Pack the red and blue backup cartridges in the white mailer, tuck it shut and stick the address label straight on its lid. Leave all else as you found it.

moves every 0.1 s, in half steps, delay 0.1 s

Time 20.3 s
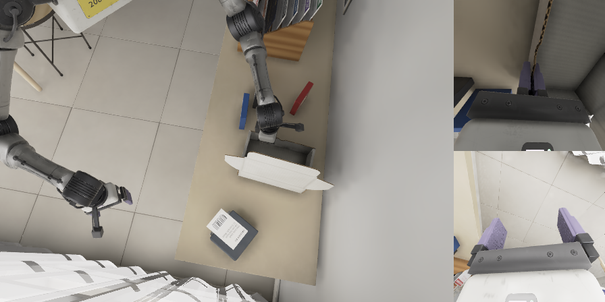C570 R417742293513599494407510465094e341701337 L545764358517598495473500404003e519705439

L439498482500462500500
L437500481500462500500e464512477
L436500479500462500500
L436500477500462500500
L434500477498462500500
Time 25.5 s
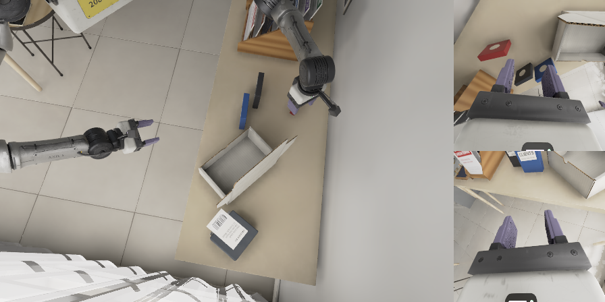C570 R444740355581542541535522409052e344674312 L562718370501600499415500448052e540687447

R509494553501460496500e580480465 L510518518512536498500
R511496551499458496500 L508522519514536497500
R512498547495460497500 L506526519514536497500
R513498542493460497500 L508528521514536499500
R514500538491460498500 L507530523516536499500
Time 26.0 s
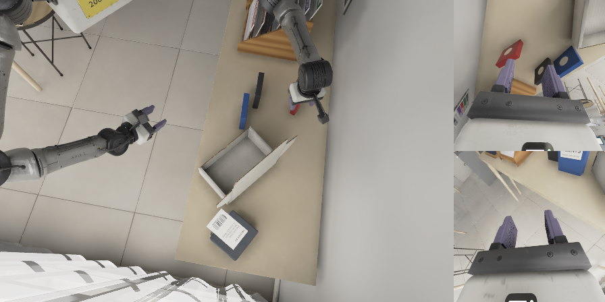C570 R447738370561538569568518429052e365669303 L564724375505599510402507483052e542685449

R517500531489462498500 L509532523518536498500
R520500526487462499500 L507534523518534498500
R523502524485462499500 L507536525520534498500
R533500520482464500500 L510538527520534498500
R540500514480466500500 L510538527520532498500
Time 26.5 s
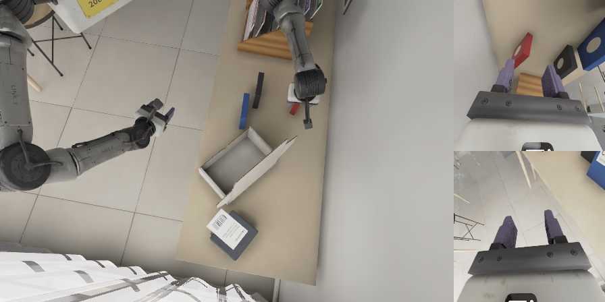C570 R452738377535546582589511456052e391661299 L567733381512596524402508516052e543684450

R547498508475470499500e625436521 L510538527522532497500
R552494505473472500500e625428531 L510536527524532497500
R565488498469474500500 L512536528524532497500
R573484497469478498500 L514534530522530497500
R567480496471482498500 L514530526520526498500
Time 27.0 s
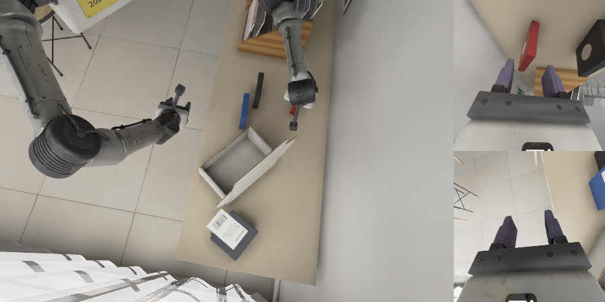C570 R466737378514565575598503479052e423644306 L570743389524589538411504545052e543684449

R553482497477488499500 L510522520516520499500
R532488495 L504512509510510500500
L501504504
hold
hold
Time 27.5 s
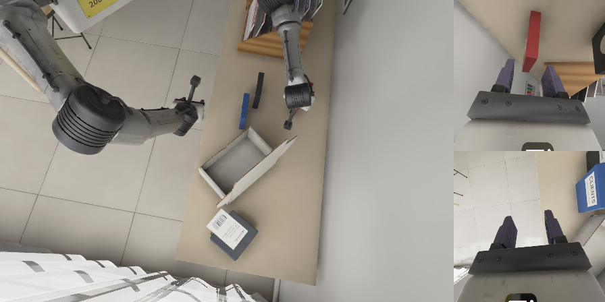C570 R476734378510574567599500486052e438632315 L571746392529585544417499556052e542684448

L506518511
L512536518
L513546524
L513544524500502498460
R500500500498500500500 L515542521500502498460
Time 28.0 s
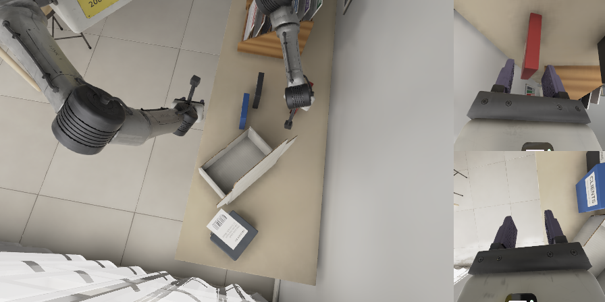C570 R476734378510574567599500485052e438632314 L574754396529585544417499555052e541686449

L512536520500500500460
L506520511
L503506503500500500460
L502500500500500500465
hold
